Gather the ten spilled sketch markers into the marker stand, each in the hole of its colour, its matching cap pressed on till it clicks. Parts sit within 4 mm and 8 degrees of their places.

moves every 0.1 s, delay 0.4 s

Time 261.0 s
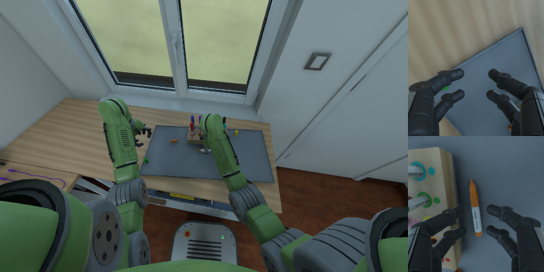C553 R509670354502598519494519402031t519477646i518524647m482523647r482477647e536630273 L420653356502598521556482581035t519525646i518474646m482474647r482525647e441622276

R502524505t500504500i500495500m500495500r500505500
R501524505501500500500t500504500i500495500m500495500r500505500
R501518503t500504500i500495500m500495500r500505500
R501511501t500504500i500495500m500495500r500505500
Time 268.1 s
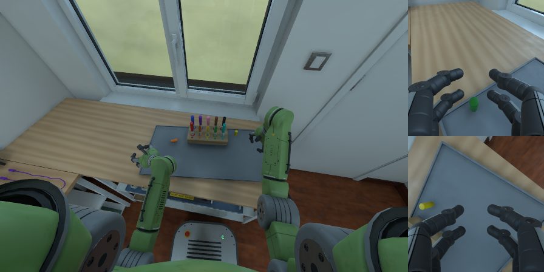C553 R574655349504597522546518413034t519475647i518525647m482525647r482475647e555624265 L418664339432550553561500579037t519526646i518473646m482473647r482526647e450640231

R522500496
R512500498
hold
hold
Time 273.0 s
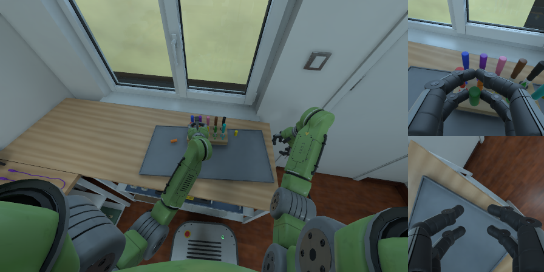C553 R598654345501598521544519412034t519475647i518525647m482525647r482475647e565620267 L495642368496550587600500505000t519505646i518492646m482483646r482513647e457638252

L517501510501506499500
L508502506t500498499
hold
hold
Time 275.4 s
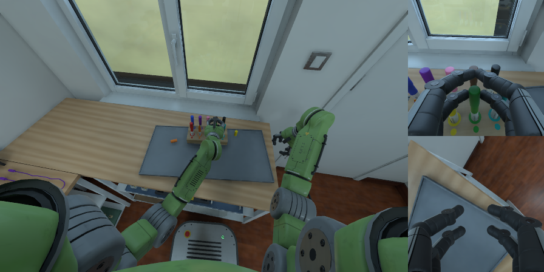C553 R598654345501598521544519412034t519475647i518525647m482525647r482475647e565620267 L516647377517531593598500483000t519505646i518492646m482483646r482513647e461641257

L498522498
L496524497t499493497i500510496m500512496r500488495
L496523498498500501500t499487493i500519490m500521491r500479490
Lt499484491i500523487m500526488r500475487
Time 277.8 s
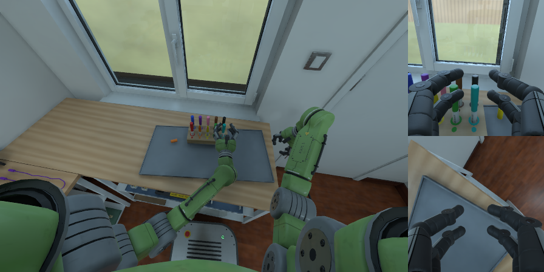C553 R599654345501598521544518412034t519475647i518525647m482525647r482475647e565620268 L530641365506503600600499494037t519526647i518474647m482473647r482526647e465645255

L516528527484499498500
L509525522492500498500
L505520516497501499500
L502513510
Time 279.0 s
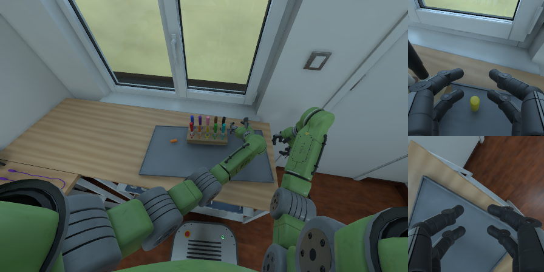C553 R598654345501598521544519412034t519475647i518525647m482525647r482475647e565620267 L551664387489548587599500513037t519526647i518474647m482473647r482526647e499622284

L499503499t500495500i500505500m500506500r500495500
L498500499t500495500i500505500m500506500r500495500
L498500498t500495500i500505500m500506500r500495500
Lt500495500i500505500m500506500r500495500
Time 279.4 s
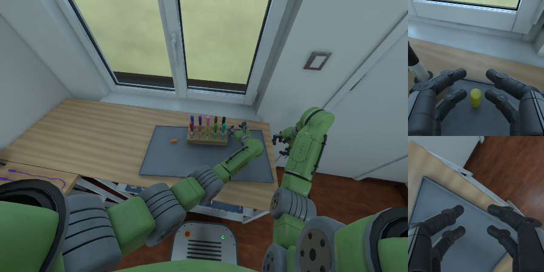C553 R598654345501598521544519412034t519475647i518525647m482525647r482475647e565620267 L550673388489548587599500513027t519521646i518478647m482479647r482522647e501621285

Lt500495500i500505500m500501500r500499500
Lt500495500i500505500
Lt500495500i500505500m500500499
Lt500495500i500505500m500501499
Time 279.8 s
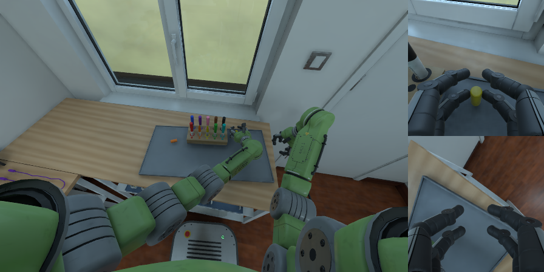C553 R598654345501598521544519412034t519475647i518525647m482525647r482475647e565620267 L550674388489548587599500513015t519515646i518484647m482485647r482517647e501621286

Lt500495500i500506500
Lt500499500i500502499m500504499r500497499
L499498499t500496497i500508496m500511496r500489496
L499493499t500495497i500508495m500512496r500488496
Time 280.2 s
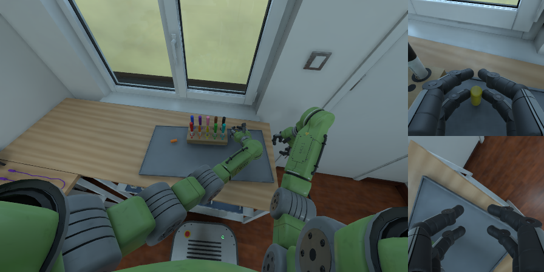C553 R598654345501598521544519412034t519475647i518525647m482525647r482475647e565620267 L551674387489548587599500513003t519509647i518489647m482485648r482517647e501621286

L499485499t500491494i500515492m500518492r500482492
L499472498499500499500t500497499i500506498m500509497r500491497
L498461498498499498500t500499500i500502499m500506498r500494498
L496453497497499498500e495501498
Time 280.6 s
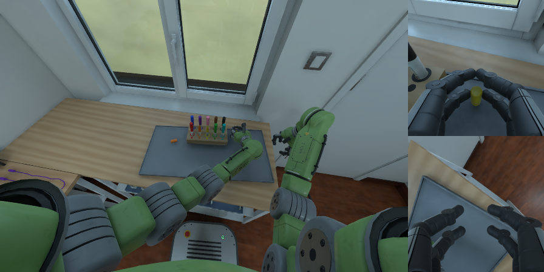C553 R598654345501598521544519412034t519475647i518525647m482525647r482475647e565620267 L551674387489549587599500513000t519506646i518493646m482486647r482516647e501621285

L493450496495500498500t500499499e494500499
L487449495495501498500
L479451495496502497500
L468461494498504498500t500498499i500503499
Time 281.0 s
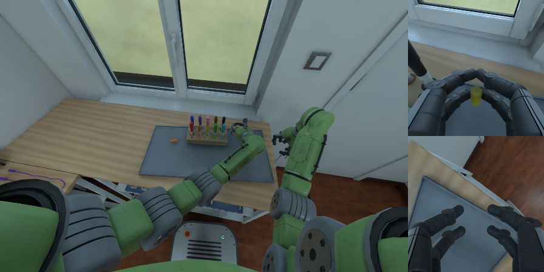C553 R598654345501598521544519412034t519475647i518525647m482525647r482475647e565620267 L551664387489550586599499513000t519506646i518494646m482486647r482515647e498622284

L459469492501505499500
L452480490503505500500
L449488489504505501500
L447496489504505502500
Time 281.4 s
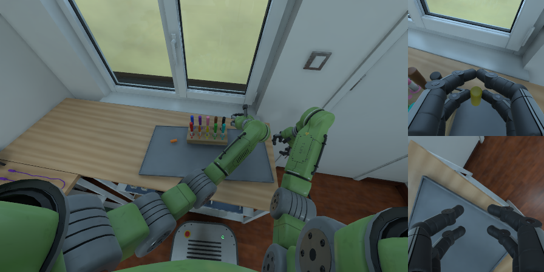C553 R598654345501598521544519412034t519475647i518525647m482525647r482475647e565620267 L546643385493556582599496511000t519507646i518493646m482486647r482516647e494623282

L448502490504505503500
L454504491504505503500
L462504492503503503500
L473507496502502502500
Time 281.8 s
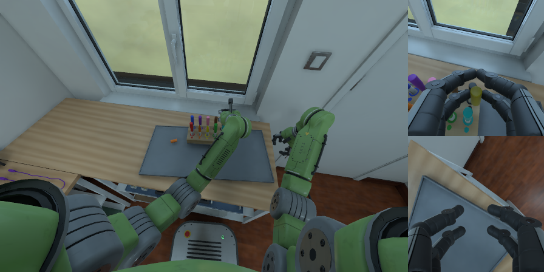C553 R598654345501598521544519412034t519475647i518525647m482525647r482475647e565620267 L528633381501554584600495502000t519507646i518493646m482486647r482516647e480631276

L484510501502501501500
L493507502
hold
hold
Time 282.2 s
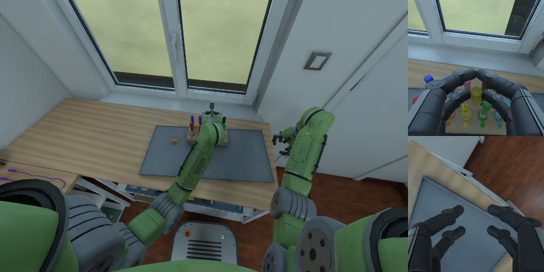C553 R599654345501598521544519412034t519475647i518525647m482525647r482475647e565620267 L509634378505550587600499495000t519507646i518493646m482486647r482516647e467638266

L499499499
L499500499
L499503500499500500500
L500507501
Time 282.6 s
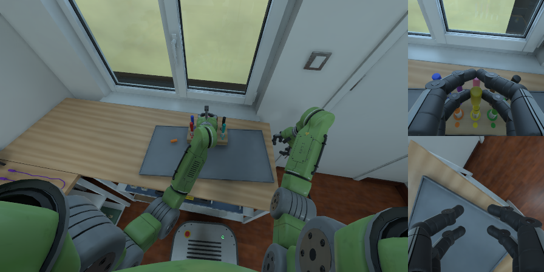C553 R598654345501598521544519412034t519475647i518525647m482525647r482475647e565620267 L505637378506548587600500494000t519507646i518493646m482486647r482516647e464639264

L500511500499500500500
L500515499
L499517499
L499516499503500500500
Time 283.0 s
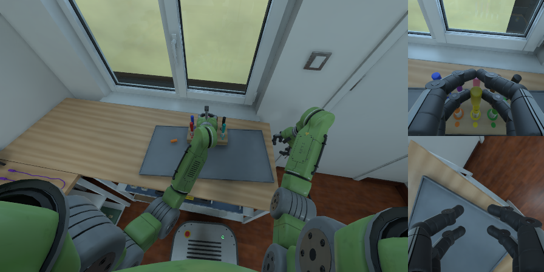C553 R598654345501598521544519412034t519475647i518525647m482525647r482475647e565620267 L505638379505549587600500494000t519507646i518493646m482486647r482516647e464639264

L498513496514500500500
L498509494527500499500
L499507492531500499500
L499509492529500500500
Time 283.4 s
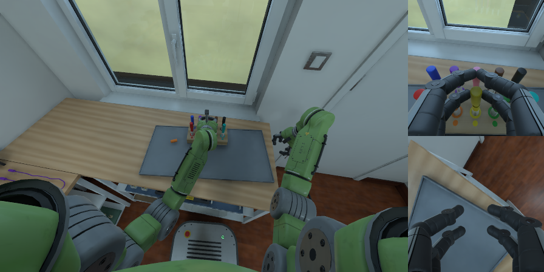C553 R598654345501598521544519412034t519475647i518525647m482525647r482475647e565620267 L505645379505549587600500494000t519507646i518493646m482486647r482516647e463640263

L501512493522501500500
L501520495511502500500
L499522497
L497523498
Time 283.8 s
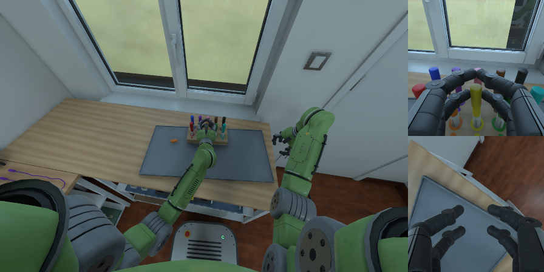C553 R598654345501598521544519412034t519475647i518525647m482525647r482475647e565620268 L504647377505515599600501495000t519507646i518493646m482486647r482516647e458646254

L496524497t499492497i500511495m500515494r500486494
L496523498t499486494i500520490m500523489r500477490
Lt499485492i500522487m500526487r500475488
hold
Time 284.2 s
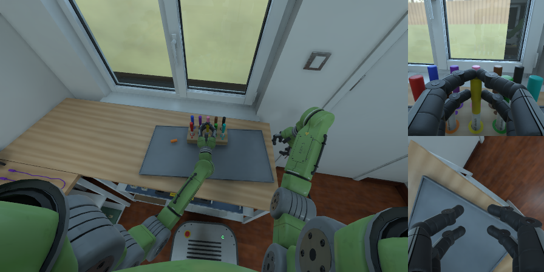C553 R598654345501598521544519412034t519475647i518525647m482525647r482475647e565620268 L505652377507498600600502494000t519507646i518493646m482486647r482515647e456650252

hold
L497510500t499489494i500518490m500522489r500479490
L498499501t499502498i500504496m500509495r500491495
L498496502t499516501i500486500m500493499r500506499
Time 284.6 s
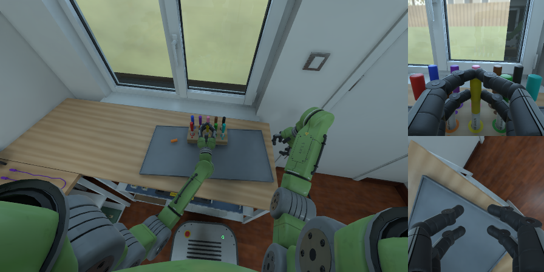C553 R599654346501598522544519412034t519475647i518525647m482525647r482475647e565621269 L505652377507497600600502494000t520505645i518494646m482486647r482514646e456650253

L499495500t499521501i500480501m500487500r500511500
L498495489t499519503i500479503m500486501r500513501
L496493479500498498500t500510501i500483502m500489501r500509501
L487484480497492493500i500494501m500496501r500504501
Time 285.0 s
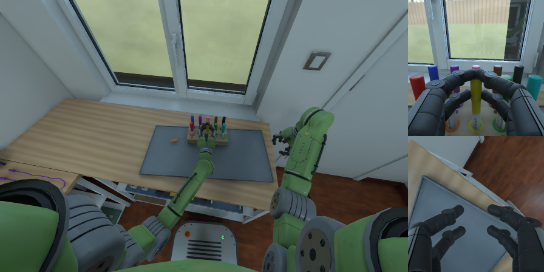C553 R598654345501598521544519412034t519475647i518525647m482525647r482475647e565620268 L505651376506500600600503494000t519506645i518494644m482486646r482515646e456649251

L475476488493484488500i500499500m500500501
L464474497489478483500i500502500m500502500
L456477503486475480500r500499500e515496519
L451484506485473478500e518494525
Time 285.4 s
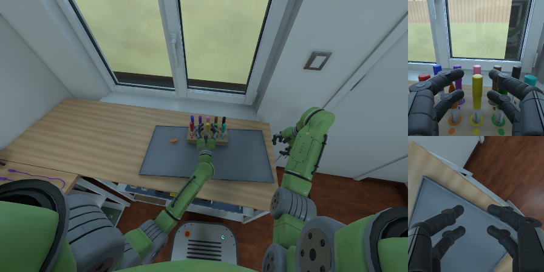C553 R598654345501598521544519412034t519475647i518525647m482525647r482475647e565620267 L503649371504502600600500496038t518526647i518473647m482472647r482527646e454649248

L449493507484472476500e518491531
L452502508483472474500e517488538
L457511509482473472500
L465517509482473471500
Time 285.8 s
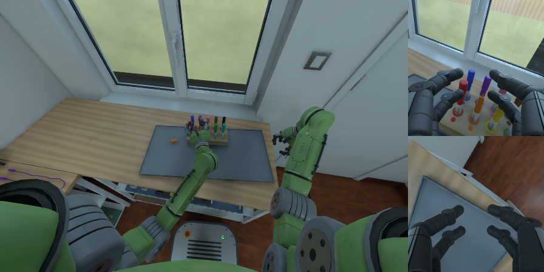C553 R598653345501598521544518412034t519475647i518525647m482525647r482475647e565620267 L487639370476521595593477529037t519527647i518473647m482474647r482527647e456647250

L471522507481474470500
L475525505481474471500
L477526503480474471500
L479528502479475471500
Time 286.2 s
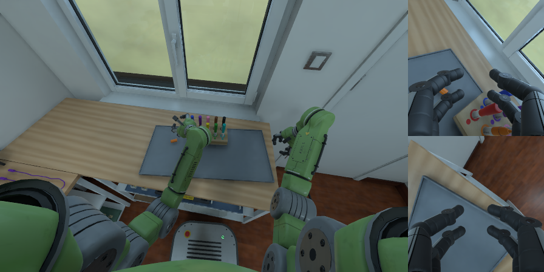C553 R598654345501598521544519412034t519475647i518525647m482525647r482475647e565620267 L467643373457556571561459568037t519527647i518474647m482474647r482526647e462643264

L480529501480476472500
L483526499482479476500
L485521497485482480500
L489518497489487485500
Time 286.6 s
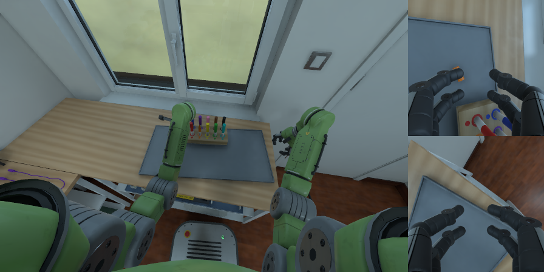C553 R598654345501598521544519412034t519475647i518525647m482525647r482475647e565620267 L457655374468588535512467594037t519527647i518474647m482474647r482526647e462635283

L493515497493492490500
L496508497
L499502498500499499500
hold
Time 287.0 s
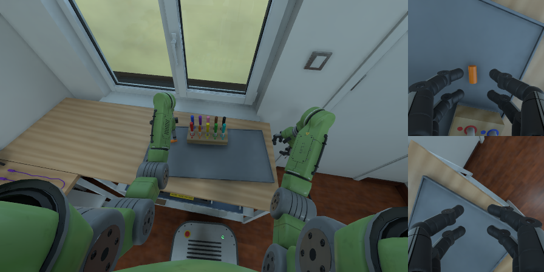C553 R599654345501598521544519412034t519475647i518525647m482525647r482475647e565620267 L452666373494600505476494597037t519527647i518474647m482474647r482526647e454628295

hold
hold
hold
L499513499t500495500i500505500m500505500r500495500
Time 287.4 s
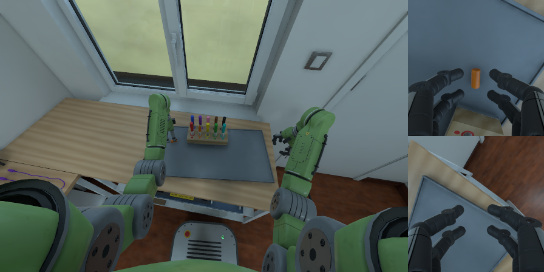C553 R599654345501598521544519412034t519475647i518525647m482525647r482475647e565620267 L451670372500600500471500596037t519527647i518474647m482474647r482526647e451627298

L500525499500501500500
L500526499t500495500i500505500m500505500r500495500
L500519499t500495500i500505500m500505500r500495500
L499511499t500495500i500505500m500505500r500495500
L500504499t500495500i500505500m500505500r500495500
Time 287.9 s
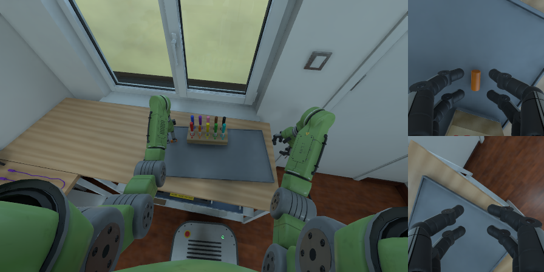C553 R599654345501598521544519412034t519475647i518525647m482525647r482475647e565620267 L450674372500600500471500596033t519525647i518475647m482476647r482525647e451628297

L500501499t500495500i500505500m500505500r500495500
Lt500495500i500505500m500505500r500495500
Lt500495500i500505500m500505500r500495500
Lt500495500i500505500m500501500r500499500
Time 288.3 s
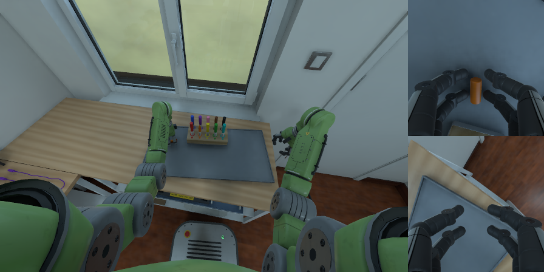C553 R599654345501598521544518412034t519475647i518525647m482525647r482475647e565620267 L450681372500600500472500596021t519518647i518481647m482481647r482519647e451631296

Lt500495500i500505500
Lt500495500i500505500r500500499
Lt500495500i500505500m500501499
Lt500495500i500505500
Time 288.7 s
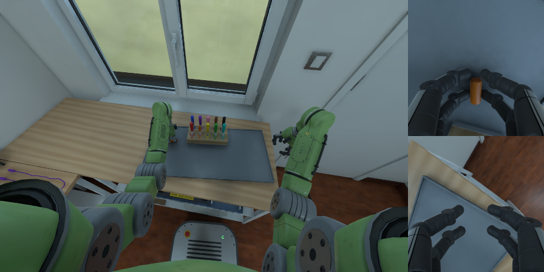C553 R599654345501598521544519412034t519475647i518525647m482525647r482475647e565620267 L451681372500600500472500596009t519512647i518487647m482484647r482515647e451631296

Lt500498499i500503498m500506498r500494498
Lt500494496i500510494m500513495r500487495
Lt500494496i500511494m500514495r500486495
L500499499t500499499i500503498m500506498r500494498
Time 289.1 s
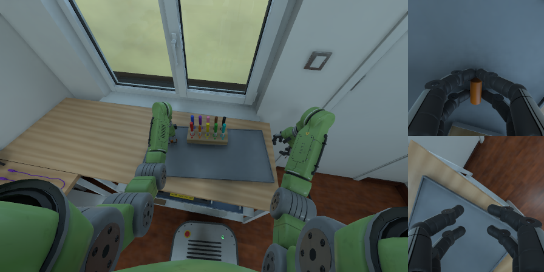C553 R599654345501598521544519412034t519475647i518525647m482525647r482475647e565620267 L451681372500600500472500596000t519506647i518492647m482484647r482516647e451631296

hold
Li500502499
L500496499
L500490499i500503499
L502481500503504505500
L505473502508510512500
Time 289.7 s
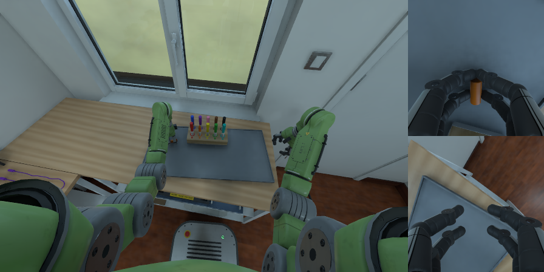C553 R599654345501598521544519412034t519475647i518525647m482525647r482475647e565620267 L451681372500600500472500596000t519506646i518493645m482485647r482515646e451631296

L510469504513516519500
L515469503517521525500
L517469502520523527500
L516469502520524528500
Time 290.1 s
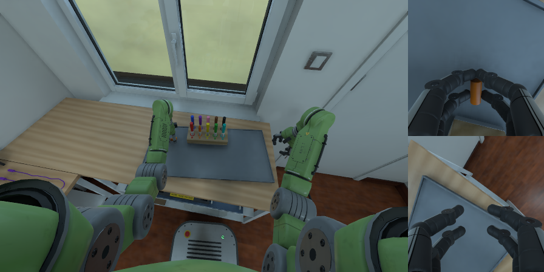C553 R599654345501598521544518412034t519475647i518525647m482525647r482475647e566620267 L451676373495600504476495597000t519506646i518493646m482485647r482515646e452630295

L514469501520524528500
L513470501520524528500
L515471500520524528500
L518471499520524529500
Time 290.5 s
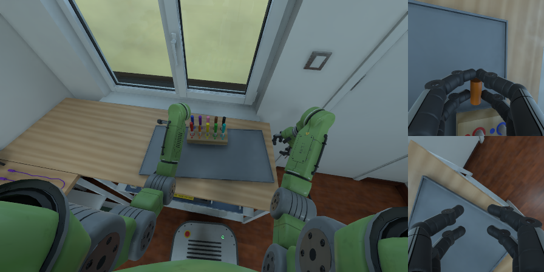C553 R598654345501598521544518412034t519475647i518525647m482525647r482475647e565620267 L456662375467588535513468594000t519506646i518493646m482485647r482515646e460635286

L523473497519525528500
L528475496519526527500
L534481495519528526500
L540487493518530526500
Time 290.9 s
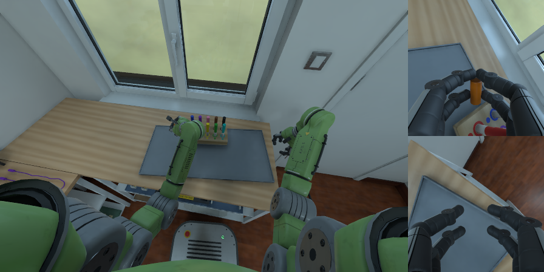C553 R598654345501598521544518412034t519475647i518525647m482525647r482475647e565620267 L463648377456556570559459570000t519506646i518493646m482485647r482515646e462642270

L541496493515528523500
L538504495511524518500
L531509499507519513500
L521511504504513508500
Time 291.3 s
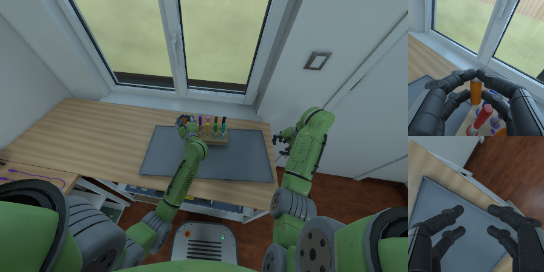C553 R598654345501598521544519412034t519475647i518525647m482525647r482475647e565620267 L476637376474518595592476530000t519506646i518493646m482485647r482515646e457648254

L511510505502507504500
hold
hold
hold
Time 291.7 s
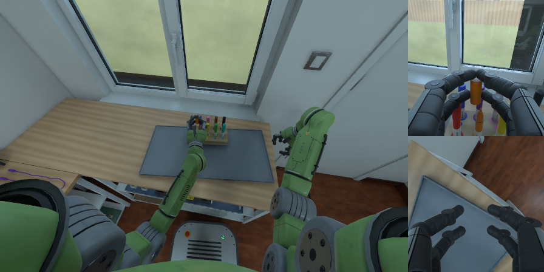C553 R598654345501598521544519412034t519475647i518525647m482525647r482475647e565620267 L492638375502501600600498498000t519506646i518493646m482485647r482515646e453649247

L499500499
hold
L499504500501500500500
L499509500
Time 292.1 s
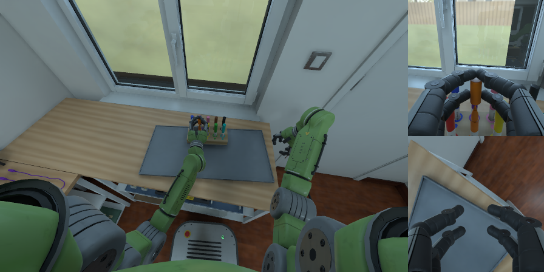C553 R598654345501598521544519412034t519475647i518525647m482525647r482475647e565620267 L494640376506500600600500494000t519506646i518493646m482485647r482515646e453649247

L499513500
L499514500
L500516499
L500517499
L499519498
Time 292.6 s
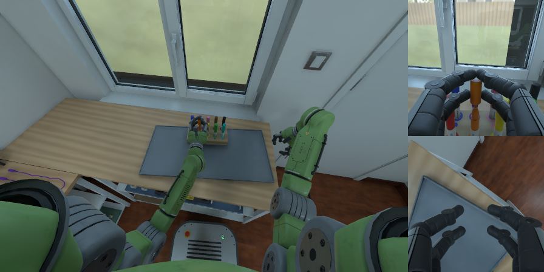C553 R598654345501598521544519412034t519475647i518525647m482525647r482475647e565620267 L494642377506500600600500494000t519506646i518493646m482485647r482515646e453650247

L498521498
L498521497
L497523497t499493497i500511495m500514495r500486495
L497524498t499487493i500520490m500523490r500477490
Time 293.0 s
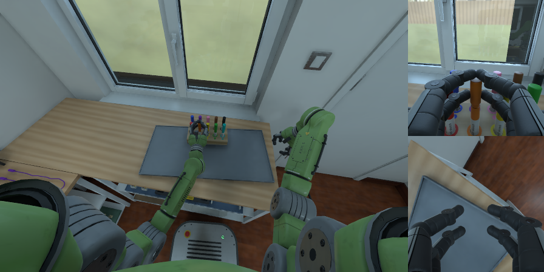C553 R598654345501598521544519412034t519475647i518525647m482525647r482475647e565620267 L494649377506500600600500494000t519506646i518493646m482485647r482515646e453650247

Lt499485492i500522488m500525488r500475488
Lm500525488
hold
L497521498m500524488
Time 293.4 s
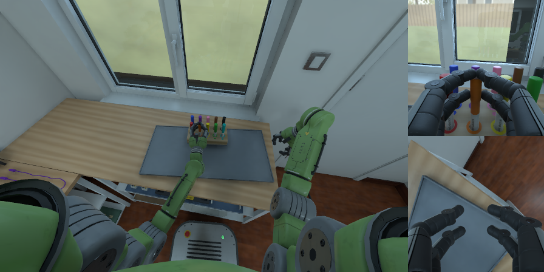C553 R598654346501598522544519412034t519475647i518525647m482525647r482475647e565620269 L494652378506496600600500494000t519506646i518493646m482485647r482515646e453651249

L498510499t499496496i500511493m500515493r500485493
L499499501t499512500i500492499m500498498r500502498
L499496501t499524501i500478501m500485500r500515500
L499496498t499523502i500474502m500483500r500516500
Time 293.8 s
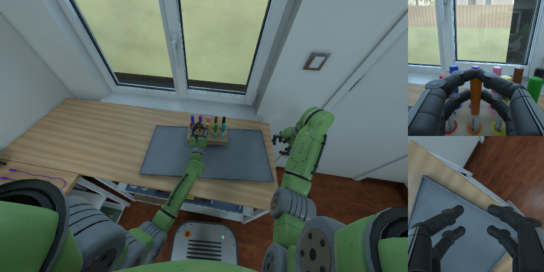C553 R598654346501598522544519412034t519475647i518525647m482525647r482475647e565620269 L494652378506496600600500494000t520505645i518494645m482486646r482514646e453651249

L498495488t500517502i500474503m500483501r500515502
L498494477t500506501i500486501m500492501r500507501
L498489468t500502500i500497500m500498500
L497482462i500502500m500502500
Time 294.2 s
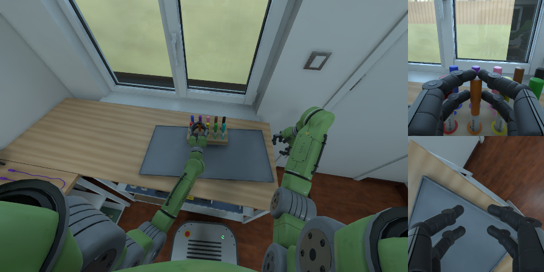C553 R598654345501598521544518412034t519475647i518525647m482525647r482475647e565620267 L494651377506500600600500494009t519514645i518490644m482482646r482517645e453651247

L497479462i500503500
L497480466
L498483473
L498488480i500501500
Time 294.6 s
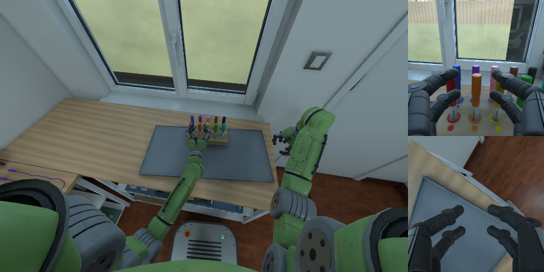C553 R598654345501598521544519412034t519475647i518525647m482525647r482475647e565620268 L493647367506500600600500494048t519530647i518467647m482468647r482531647e447650237

L499494489
L499498496
hold
hold
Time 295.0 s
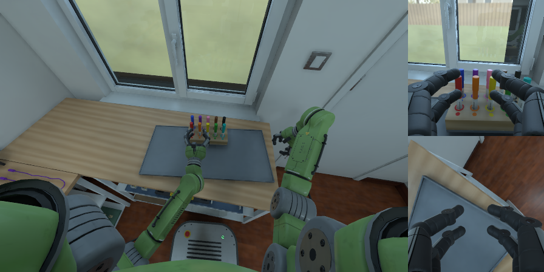C553 R599654345501598521544519412034t519475647i518525647m482525647r482475647e565620268 L492640355506500600600500494045t518530646i518469647m482470646r482531647e441648231

hold
hold
hold
hold
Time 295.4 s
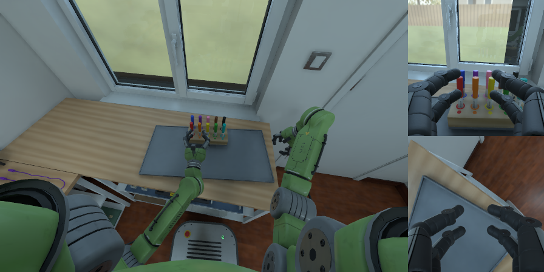C553 R599654345501598521544519412034t519475647i518525647m482525647r482475647e565620268 L492639352506500600600500494045t518530646i518469647m482470646r482531647e440647230

hold
hold
hold
hold
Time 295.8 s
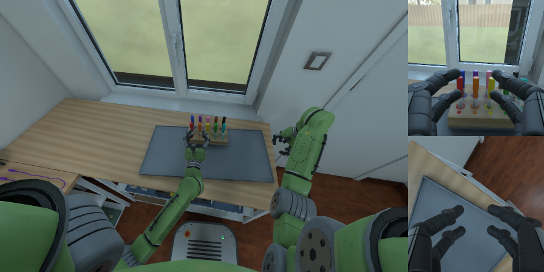C553 R599654345501598521544519412034t519475647i518525647m482525647r482475647e565620268 L492639352506500600600500494045t518530646i518470647m482470646r482531647e440647230

hold
hold
hold
hold
